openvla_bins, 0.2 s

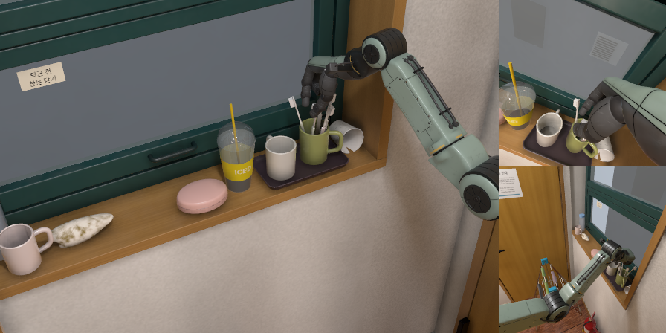R 142 -142 1498, -27 75 60, -38 -66 65, 10, tips 20 36 149, 21 76 150, 8 53 84, -14 49 77. Camera 1022, -3 -78 -63

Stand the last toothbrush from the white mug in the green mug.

128 128 128 128 128 128 20 128 128 128 128 128 128 127 128 131 128 128 129
